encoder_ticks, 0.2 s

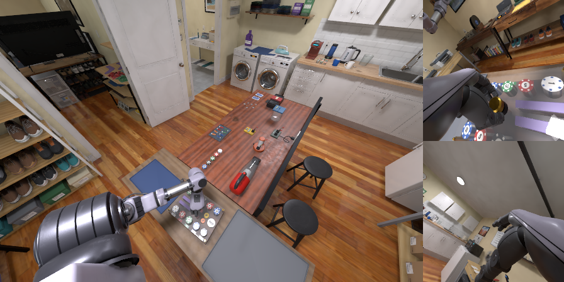R joints -52 32 129 -120 -32 141, 317 -250 429, 88 0 -47, 47 0 88, 96, tips 15 -12 123, 26 105 124, 5 106 125, -16 106 122, -40 102 103. L joints -11 26 97 59 -101 -114, 252 340 118, 0 0 -100, 49 87 0, 33, tips 16 -21 125, 22 -69 126, 5 -69 125, -12 -42 57, -28 -39 51. Torso joints 787. Base. Head 59 48. Camera 200 68 998, 34 57 -75, 86 -51 0
1457,2408,3516,680,1683,3656,96,15,-12,123,26,105,124,5,106,125,-16,106,122,-40,102,103,1923,2347,3150,2724,894,749,33,16,-21,125,22,-69,126,5,-69,125,-12,-42,57,-28,-39,51,787,0,0,2048,2722,2596

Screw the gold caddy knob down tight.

1457,2407,3516,679,1683,3657,96,15,-12,123,26,105,124,5,106,125,-16,106,122,-40,102,103,1909,2362,3158,2750,930,790,45,16,-16,124,23,-76,126,5,-75,125,-12,-40,62,-28,-38,56,787,0,0,2048,2720,2596
